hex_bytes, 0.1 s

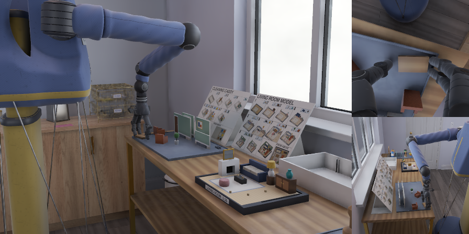R -194 476 2138, -1 100 2, -57 -2 82, 85, tips 0 -53 177, 15 53 178, -15 55 178. Base. Camera 508, 0 18 98, 100 2 0

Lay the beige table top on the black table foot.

8037D3816800800800741800800800800800800800800800800800800
